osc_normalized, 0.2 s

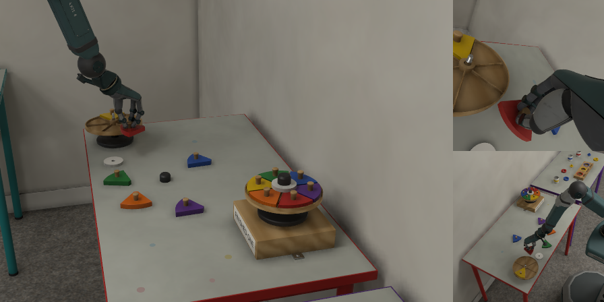R 503 272 110, 0 0 -100, 87 50 0, 5, tips 15 35 124, 24 55 126, 6 56 125. Base. Camera 470 -1396 761, 18 89 -41, 98 -19 0

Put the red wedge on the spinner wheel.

[-0.200, 0.176, 0.053, 0.003, -0.005, 0.134, 1.00, 0.000, -0.010, 0.000, 0.000, 0.000, 0.000, -0.001, 0.007, 0.001, 0.000, 0.000, 0.000]
